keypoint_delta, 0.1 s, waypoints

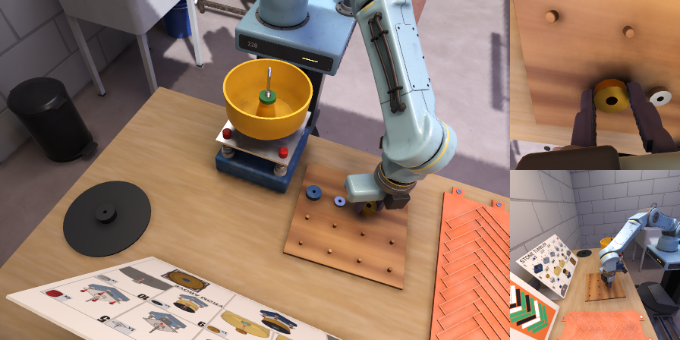R 257 575 328, 0 100 0, -100 0 -10, 31. Base. Camera 605, 2 82 58, 100 -3 0

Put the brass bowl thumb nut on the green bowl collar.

R492446505469500502532500498 B500500500
